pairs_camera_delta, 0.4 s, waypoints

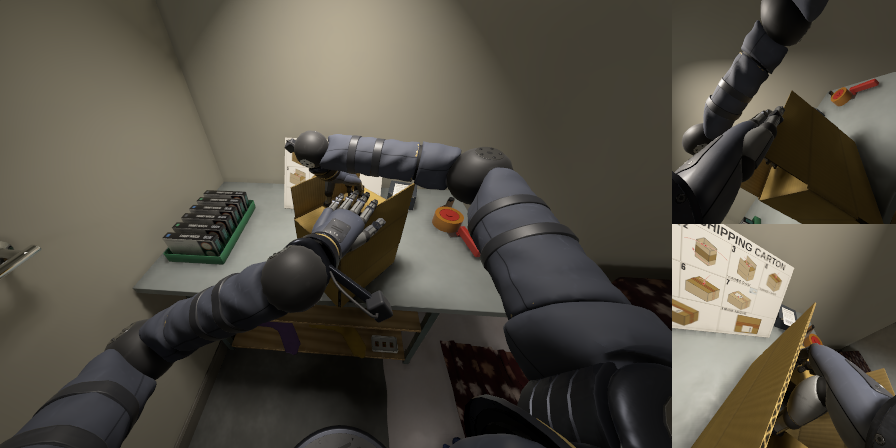R 12 -64 657, 0 75 66, 70 -47 54, 89, tips 15 -6 125, 21 99 126, 4 98 126, -13 100 122, -28 99 105. L 24 39 463, 4 30 95, -48 84 -25, 30, tips 55 -104 74, 27 -144 97, 4 -154 102, -17 -145 98, -39 -120 88. Base. Head -19 41. Camera 1397, 0 -75 -66

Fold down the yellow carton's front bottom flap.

R: position x=-1 y=+3 z=+2 rotation rx=-0.2 ry=-0.2 rz=+0.0 grip=+1 thumb thumb_x=+0 thumb_y=+0 thumb_z=+0 index index_x=+0 index_y=+0 index_z=+0 middle middle_x=-1 middle_y=+1 middle_z=+0 ring ring_x=+0 ring_y=+0 ring_z=+0 little little_x=+0 little_y=-1 little_z=+0 | L: position x=+46 y=+14 z=+14 rotation rx=+6.6 ry=-3.8 rz=-6.3 grip=-1 thumb thumb_x=-1 thumb_y=+0 thumb_z=+0 index index_x=+0 index_y=+0 index_z=+0 middle middle_x=+0 middle_y=+0 middle_z=+0 ring ring_x=+0 ring_y=+0 ring_z=-1 little little_x=+0 little_y=-2 little_z=-4 | base forward=+0 left=+0 turn_left=+0.0
